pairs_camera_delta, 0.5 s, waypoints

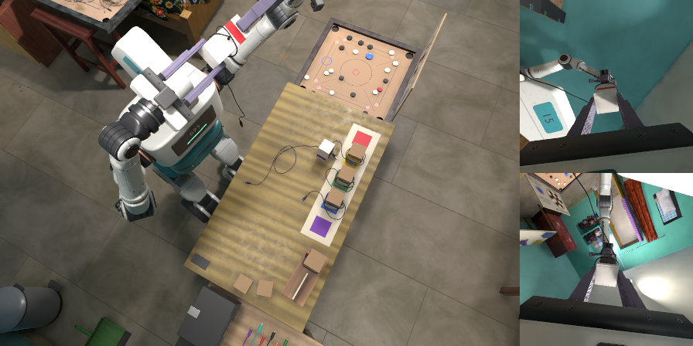R -106 -249 746, 64 -73 24, -65 -69 -33, 49. L -47 -316 768, -64 73 -24, 40 5 -91, 48. Base. Camera 1416, -7 -32 -95

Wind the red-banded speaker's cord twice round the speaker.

R: position x=+0 y=+0 z=+0 rotation rx=+0.0 ry=+0.0 rz=+0.0 grip=-10 | L: position x=+0 y=+0 z=+0 grip=+31 | base forward=+0 left=+0 turn_left=+0.0
